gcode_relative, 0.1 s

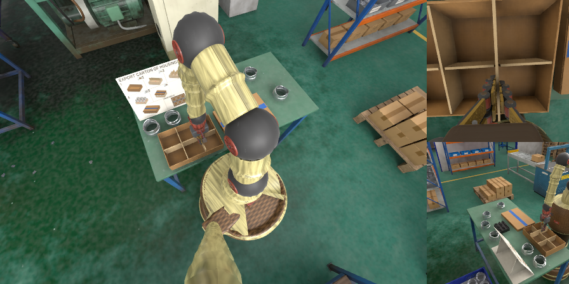R 385 -42 89, -1 0 -100, -24 -97 0, 4. Base. Camera 22 155 1020, 30 -24 -92, -62 -78 0

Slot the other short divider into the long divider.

G91 G1 X0.7 Y-0.5 Z-7.6 A0.0 B0.0 C0.0 S0.0
